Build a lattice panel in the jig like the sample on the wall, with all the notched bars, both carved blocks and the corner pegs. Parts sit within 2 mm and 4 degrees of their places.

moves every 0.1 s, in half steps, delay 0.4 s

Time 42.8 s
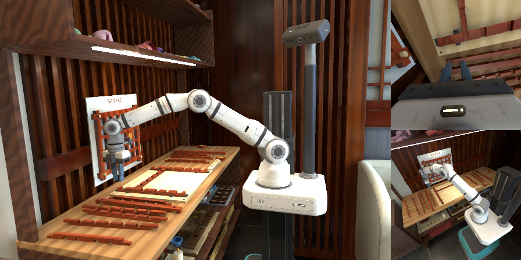C508 R410595539500600500591500459022e500514549

R506502472500462500500
R504502473500462500500
R504504473500462500500
R504504473500460500500
R506502472500460500500
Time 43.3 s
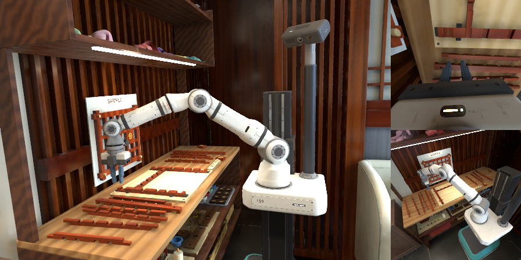C508 R411596533500600500599500487022e500514546

R505502475500462500500
R505502475500462500500
R504502473500462500500
R504504473500462500500
R504504473499462498500
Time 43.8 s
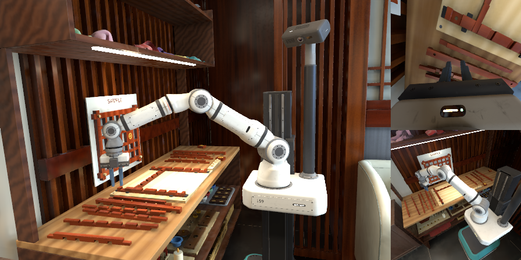C508 R412597526500600500597500522022e501514543

R504502473499462498500
R504502473500462500500
R504502473500460500500
R505502475500460500500
R505504475498462501500
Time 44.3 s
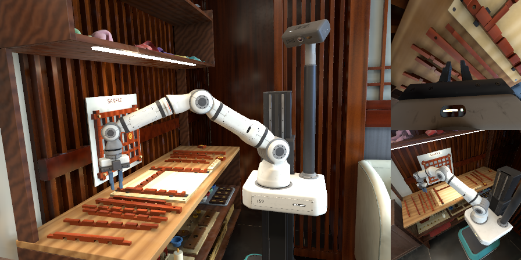C508 R413597519501600500584500555022e501515540

R504502473498462501500
R504502473500462500500
R504504473500462500500
R504506473500462500500
R503512476500464500500
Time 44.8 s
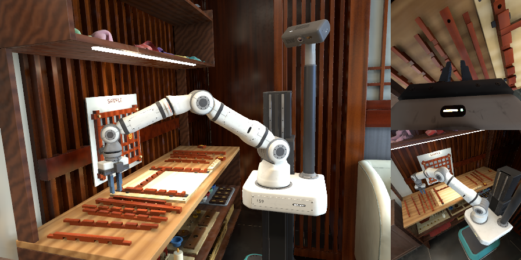C508 R415598512500600500559500581022e501515537

R503524479500470500500
R503534486500480500500
R503538493
R502526499500498500500
R501510502
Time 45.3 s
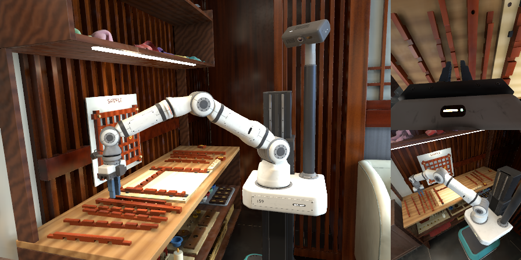C508 R416601505500600500530500595022e501517533

hold
hold
hold
R498514501
R498530501
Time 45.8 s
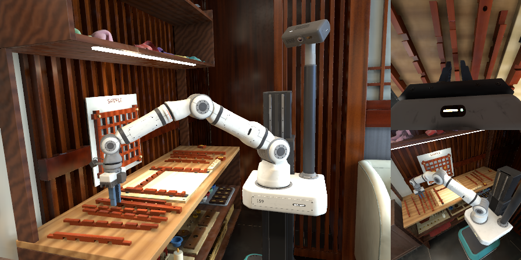C508 R416607505500600500526500596022e500519532

R498538501
R498532501
R500518500
R500506500
hold
R500500500500500500478
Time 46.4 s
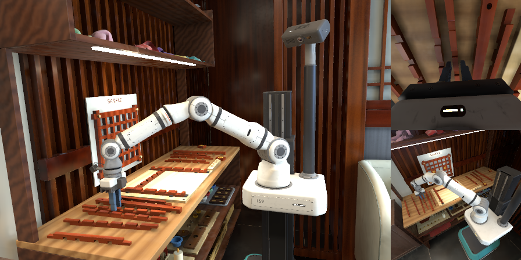C508 R416613505500600500526500596022e498522532

hold
hold
hold
hold
hold
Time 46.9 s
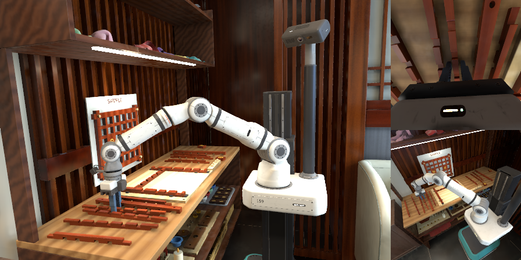C508 R416614505500600500526500596016e498522532

R500478500
R501454502
R504426509500496500500
R508416519500488500500
R515432538500478500500
R524462554500468500500
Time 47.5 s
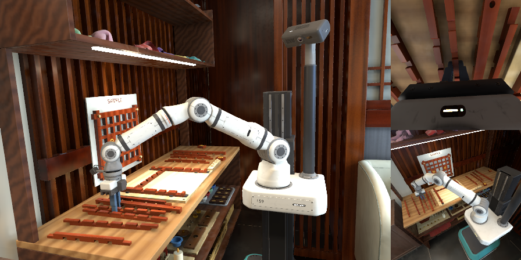C508 R416612505500600500526500596013e499520532

R527486563500462500500
R527496563500462500500
R527500563502462499500
R525500563502462499500
R525498563500462500500
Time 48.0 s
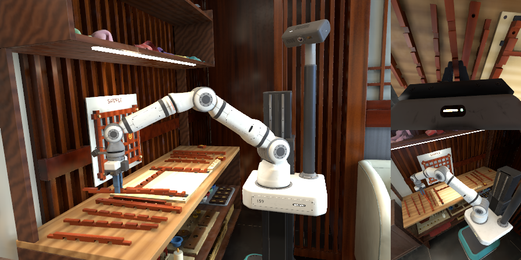C508 R419596514500600500508500600013e506509539

R527498563500462500500
R527498563500462500500
R526500562502462499500
R526500562502464499500
R526500562502462499500
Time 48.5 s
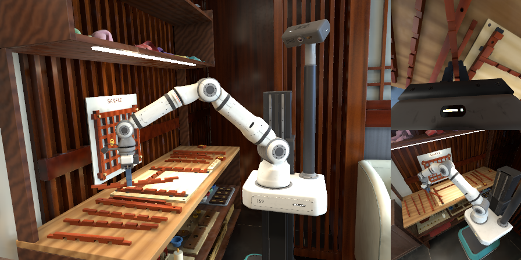C508 R427596532499600499470500595013e511501547

R526498564500462500500
R526498564500462500500
R527500563500462500500
R526500562502462499500
R526500562502462499500
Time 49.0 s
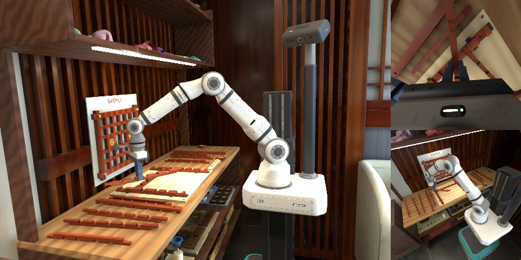C508 R433596547500600500442500581013e516496554

R526498562500464500500
R526500562500464500500
R524506558502464499500
R521518551502468499500
R518530541500476500500
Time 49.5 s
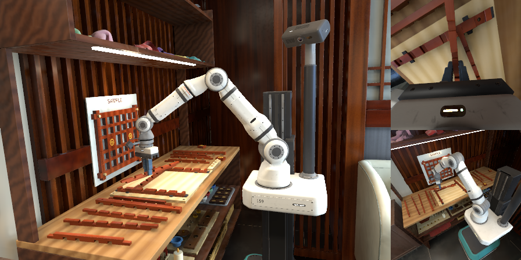C508 R440596564500600500417500556013e521492562

R509536525500486500500
R504534509
R500524500
R500512500
hold
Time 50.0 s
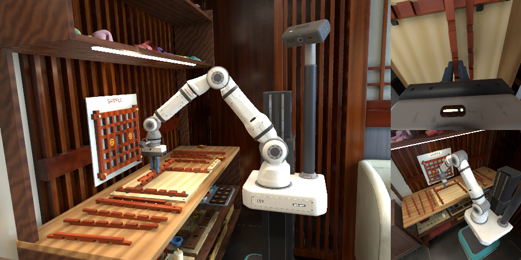C508 R445601577500600499405500532013e522492567

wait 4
R502502499500498500500
hold
R500506500
R500512500
R500516500
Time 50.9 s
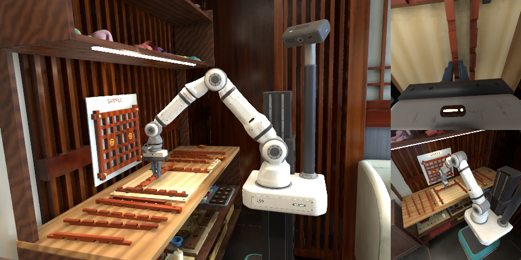C508 R445605578500600500405500531013e520493567

R500516500
R500516500
R500518500
R500514500
R500510500500500500510
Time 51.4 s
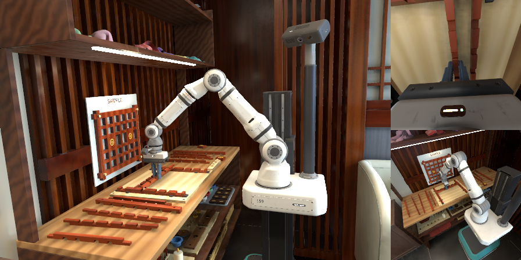C508 R445608577500600500405500530013e519494567

R500504500500500500509
R500504500
hold
hold
R500500500
